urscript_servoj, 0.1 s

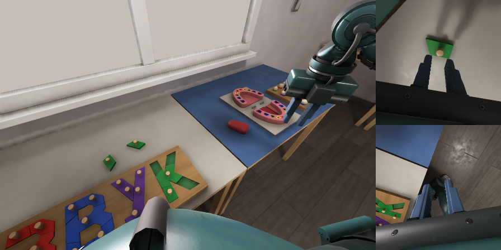R joints 86 79 -62 122 -78 111 77, 341 -346 237, 0 0 -100, -53 -85 0, 24. L joints 81 68 -90 43 -86 83 -144, 437 654 60, -1 -1 -100, 88 -48 -1, 24. Torso joints 296. Base. Camera 110 -15 488, 71 -14 -69, -19 -98 0
servoj([1.5031, 1.3705, -1.0837, 2.1214, -1.3578, 1.9344, 1.3405]) # right
rq_move(200) # right
servoj([1.4127, 1.1948, -1.5724, 0.7529, -1.4964, 1.4436, -2.5206]) # left
rq_move(200) # left
set_torso([0.296])
set_base([0.000, 0.000, 0.0000])

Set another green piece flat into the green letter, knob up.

servoj([1.3928, 1.1597, -1.5728, 0.6874, -1.4917, 1.4228, -2.5519]) # left
